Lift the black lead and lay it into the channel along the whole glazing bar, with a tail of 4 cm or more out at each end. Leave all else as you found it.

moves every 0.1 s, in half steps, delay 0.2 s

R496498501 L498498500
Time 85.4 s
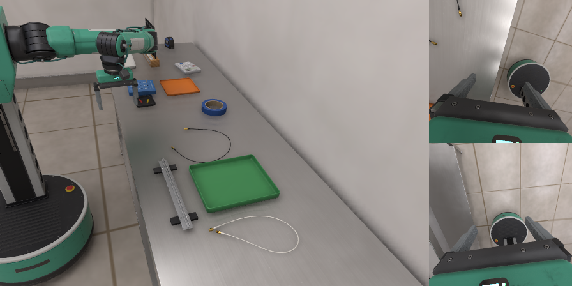C535 R352625382500600500410500456110e260579377 L423637489499600501410500456110e431605578

hold
L498498500500502500500
L498498500500504500500
R498498502 L502500500500506500500
L504500499500508502500
L506500499500512502500e503506493
L506500497498514502500
L508502497498516502500
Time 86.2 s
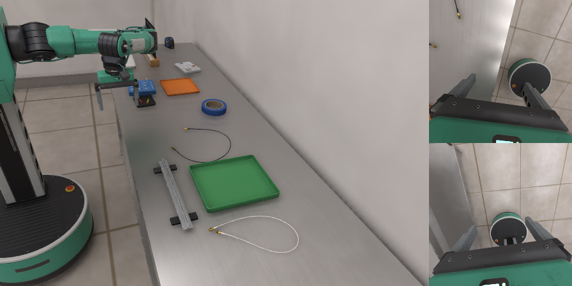C535 R352625382500600500410500456110e260579377 L424637489498600501408499461110e432605578

L510504497500520502500e503506493
L511504494500522502500e505510491
L513502494499524504500e504508487
L513506494499528504500e504508489
L515506494499530504500e504510489
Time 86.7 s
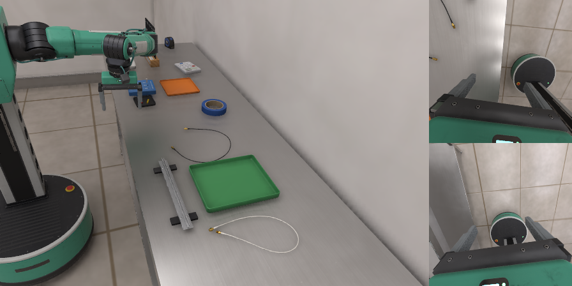C535 R352625382500600500410500456110e260579377 L428639487495600501402495480110e432608576

L515506492499532504500e506504487
L517506491499534504500e506504487
L517508491497534505500e504508489
L519508489497536505500e506508487
L519508489497538505500e507506483
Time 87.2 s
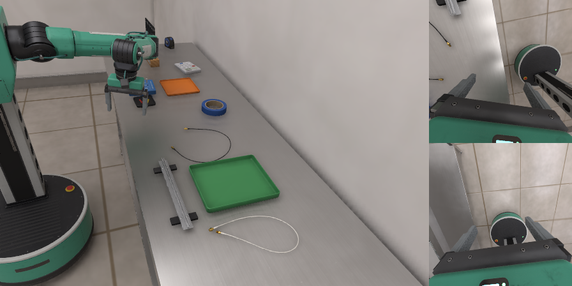C535 R352625382500600500410500456110e260579377 L432641485491600501401491506110e433611574

L519508489497540505500e507506483
L521508489497542505500e507508483
L521510489497544505500e509504478
L520510487495544505500e509502478
L520508487495546505500e509498480
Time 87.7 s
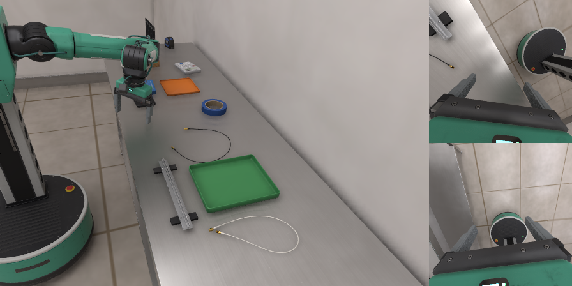C535 R352625382500600500410500456110e260579377 L438644482487599502410487542110e435613569

L520508487495546505500e509498480
L521506489497546505500e510500474
L521506489497546505500e509502478
L523506488495546505500e509498478
L523506488495546505500e509496478
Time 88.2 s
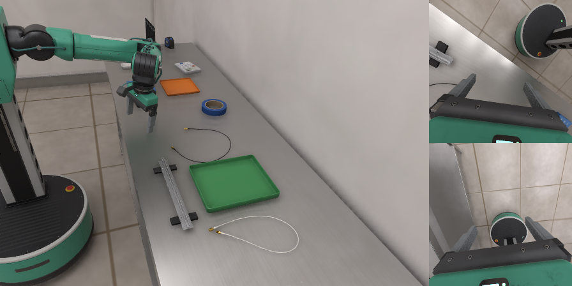C535 R352625382500600500410500456110e260579377 L444647477482598505439485578110e437614564

L523504488495546505500e509500476
L523502488494546503500e508502474
L523502490494546503500e508500474
L521500493494544503500e508498474
L521498493497542505500e509492476
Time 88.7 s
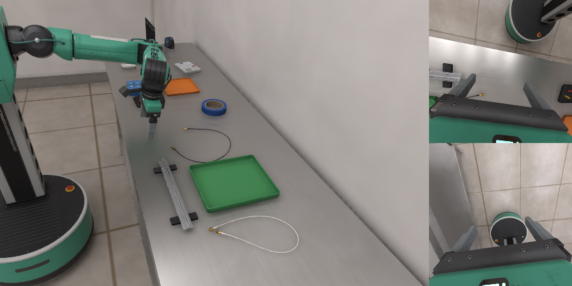C535 R352625382500600500410500456110e260579377 L451648474481598509477487596110e439612558

L521498493496540503500e508494474
L523496494496538503500e507492479
L522496497496538503500e507492479
L522494499496536503500e505492483
L520494499496532503500e505492483
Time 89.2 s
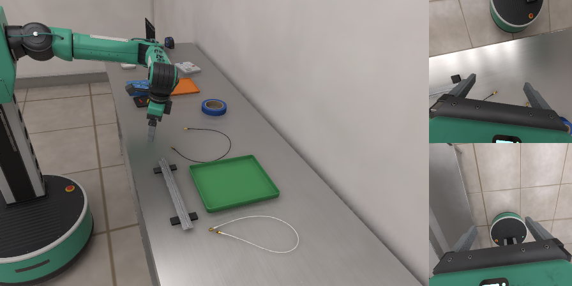C535 R352625382500600500410500456110e260579377 L457648472481597512510489599110e441609554

L520492499498530502500e505490483
L518492501498530502500e505490483
L518492501498526502500e504490487
L516492502498524502500e504494485
L514492502498522502500e504490487
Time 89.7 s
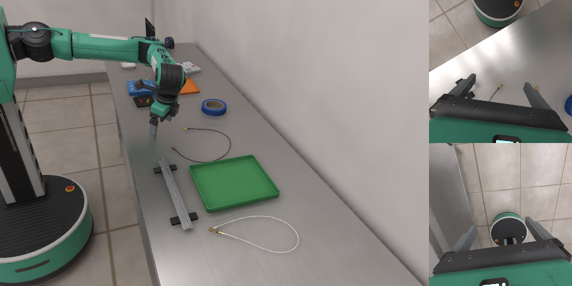C535 R352625382500600500410500456110e260579377 L463647472482597516538492592110e442606551

L512494502498520502500
L513492504498516500500
L509492503498514500500e502498490
L507492503500512500500e503490491
L505494503500508500500
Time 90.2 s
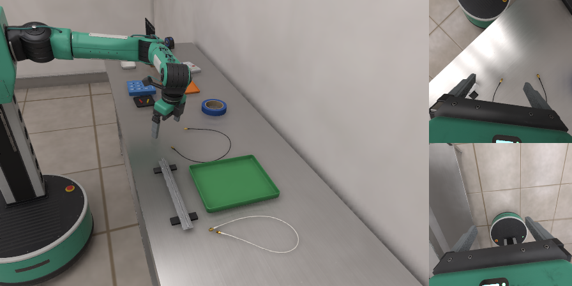C535 R352625382500600500410500456110e260579377 L467646472483597517554495584110e443604549

L503496504500506500500
L500496502
hold
hold
hold
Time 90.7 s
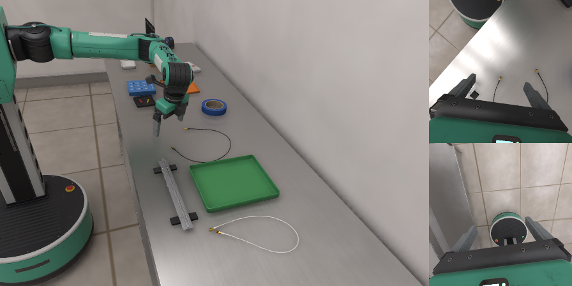C535 R352625382500600500410500456110e260579377 L469645473483597519559495580110e443603549

hold
hold
L496496503
L494496503
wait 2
L498496500
L498498500500502500460
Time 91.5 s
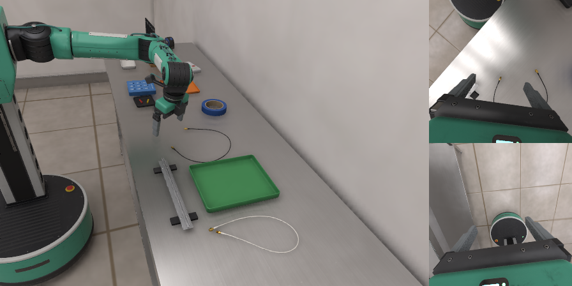C535 R352625382500600500410500456110e260579377 L468645473484597519559495580110e443603549

L502512502499510504460
L509532505499520506460
L513556506499526508460
L511572504499528508462
L507568503499520506500
R496498501 L502552502
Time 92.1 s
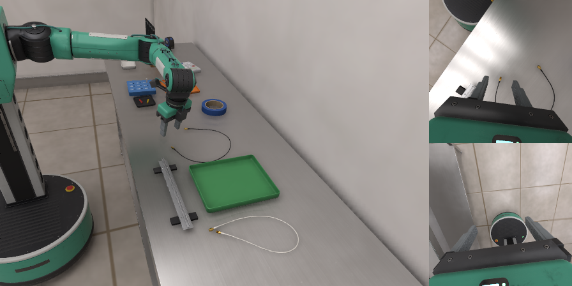C535 R352625382500600500410500456110e260579377 L471656474481596521572499569026e443605548

L498528502
L496508503500500498500
hold
L498496500
hold
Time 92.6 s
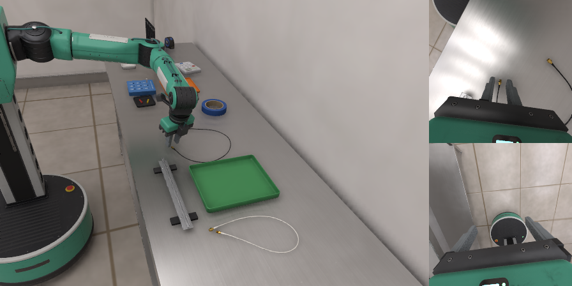C535 R352625382500600500410500456110e260579377 L471663474481596521575500566026e443607548

hold
L496498501
L498502500
L498504500
L498506500
L498506502
L498506502
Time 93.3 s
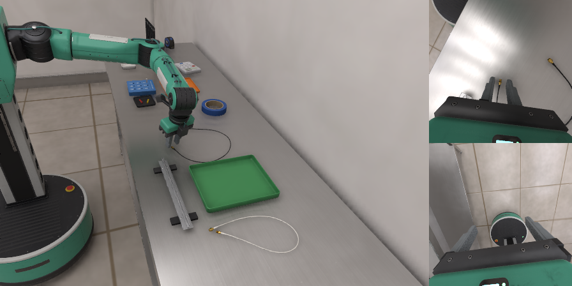C535 R352625382500600500410500456110e260579377 L471665474481596521575500566026e443607547

L498506502
L498506500
L498508500
L496508501
L496508501
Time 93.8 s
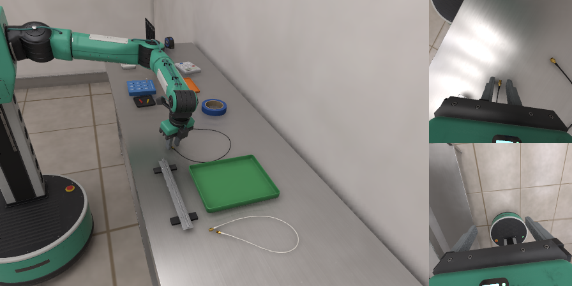C535 R352625382500600500410500456110e260579377 L472667474481596521575500566026e443608547

L498508500
L498498500
hold
hold
hold
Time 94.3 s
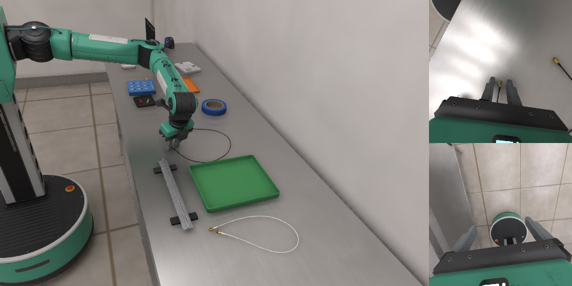C535 R352625382500600500410500456110e260579377 L471668474481596521575500566026e443608547

hold
hold
L498498502
L498496502
L499496504500502500474
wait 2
L496496501
L496494501500498500500
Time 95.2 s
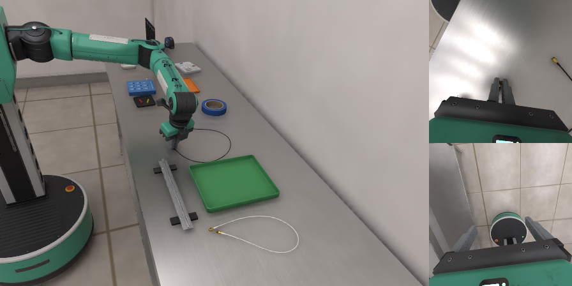C535 R352625382500600500410500456110e260579377 L472668474481596522576500566007e443608547

L496478503500494500500
L495458507498484502500
L490426514498464502500
L485400521497442505500
L480390529495424509500
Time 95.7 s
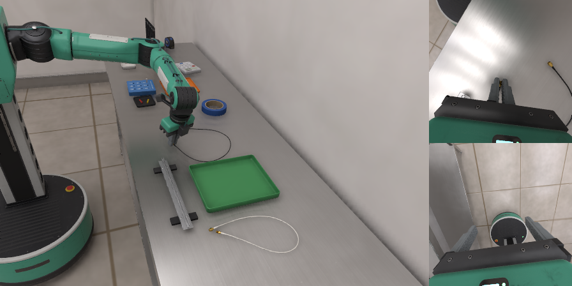C535 R352625382500600501410500456110e260579377 L471660475478596518566501575007e443606550

L479394534494412511500
L479400536494406511500
L477406536494404511500
L475412538491404509500
L475412538489404510500e450460595
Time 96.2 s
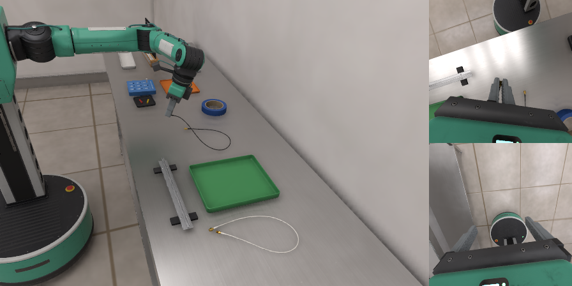C535 R352625382500600501410500456110e260579377 L466634483467594490494508600007e437595568

L476412540487404508500e439460594
L474410542487404508500e430462596
L471408549485406508500e421464593
L468402553481406507500
L465400560477408508500
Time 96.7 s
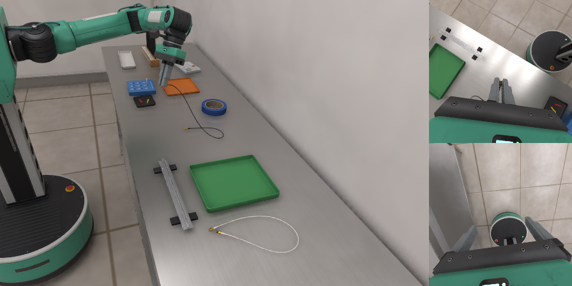C535 R352625382500600501410500456110e260579377 L459609495488588454415515551007e419585594

L461396565471410506500
L460398569466416503500
L458400571464420499500
L463416560467434497500e403518551
L468442545473448496500e442546533
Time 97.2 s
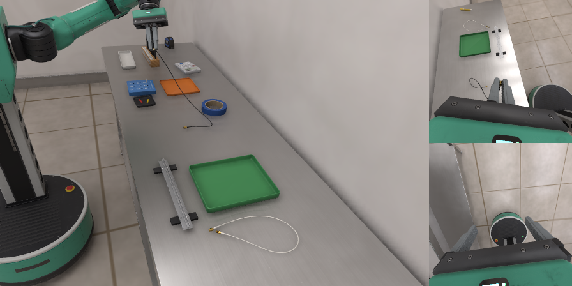C535 R352625382500600501410500456110e260579377 L451585511525574438403516480007e387578616

L479484523482466499500e478558517
L487526506490482502500e499558506
L494570485497496505500e512558500
L498600472501504506500e508544501
L501616464503506506500e508528499
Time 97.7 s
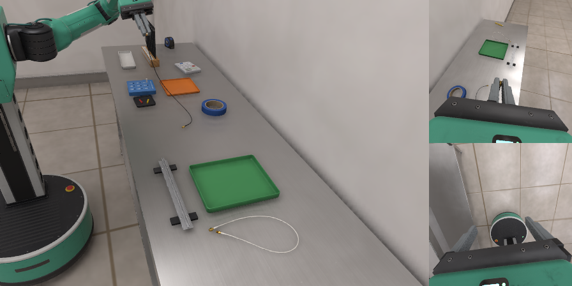C535 R353625382500600501410500456110e261580377 L446585515543565437413511452007e380592621

L502618461503506506500
L503616455501508508500
L507616450501508508500
L513610439501506506500
L520602430501506504500
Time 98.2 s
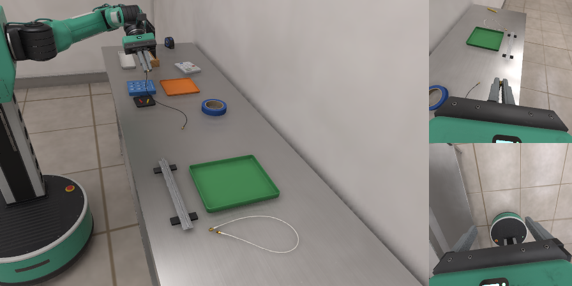C535 R352625382500600500410500456110e260579377 L448616504535568435410506458007e384596620

L524594419499506504500
L529586413499504504500
L532578406499504504500
L534572404
L537566399498502502500e600512410
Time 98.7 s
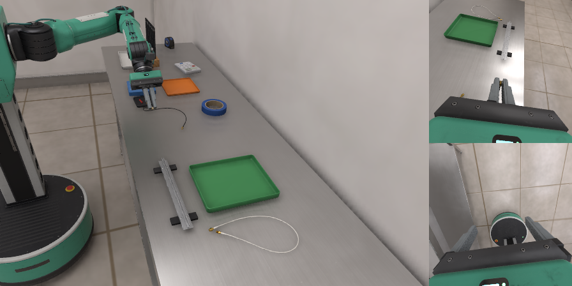C535 R352625382500600500410500456110e260579377 L456642480528569433407501463007e406594607

L539560395e596518400
L539550395500502500500
L536538402
L529526423
L520512448
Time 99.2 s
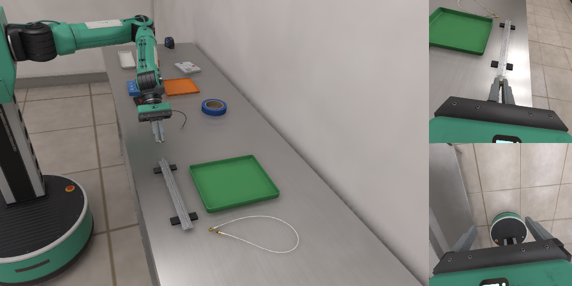C535 R352625382500600500410500456110e260579377 L465657455526569432407500464007e429596583

L510502474
hold
hold
hold
hold
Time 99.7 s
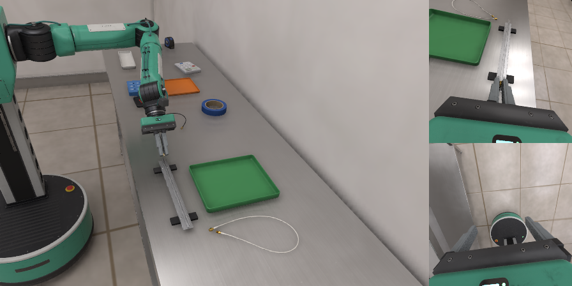C535 R352625382500600500410500456110e260579377 L468658450526569432407500464007e433597575

hold
hold
hold
hold
hold
